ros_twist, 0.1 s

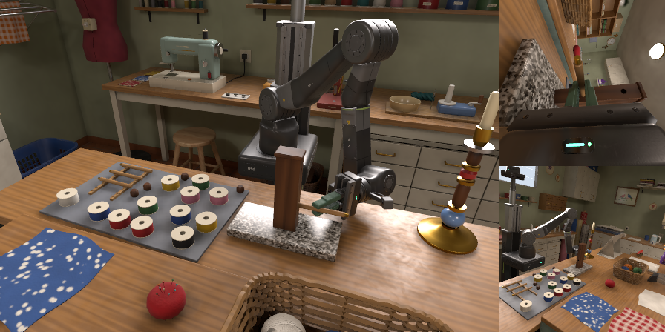R 532 210 94, 79 -61 0, 0 0 100, 10. Base. Camera 1212 255 570, -84 -27 -48, -31 95 0

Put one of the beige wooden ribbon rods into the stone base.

twist: {linear: {x: -0.001, y: -0.048, z: -0.008}, angular: {x: 0.00, y: 0.00, z: 0.00}}
gripper: {position: 0.000}
cmd_vel: {linear: {x: 0.000, y: 0.000}, angular: {z: 0.00}}
